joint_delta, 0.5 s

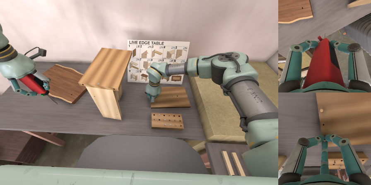R joints 84 14 -115 81 -113 74 -12, 522 -63 906, 0 -1 -100, -51 -86 1, 3, tips 0 -10 146, 8 5 147, -8 5 146. L joints 130 76 -123 114 -115 112 -92, 388 428 1160, 0 -1 -100, -1 -100 1, 39, tips 0 25 145, 21 -17 146, -30 -11 146. Torso joints 498. Base. Head 2 53. Camera 101 6 1525, 60 2 -80, 4 -100 0

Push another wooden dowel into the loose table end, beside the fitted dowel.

R498499500497500498499503t500498500i502501500m498501500 L501499500499501501499485t499468481i459523467m545522468 B500500500
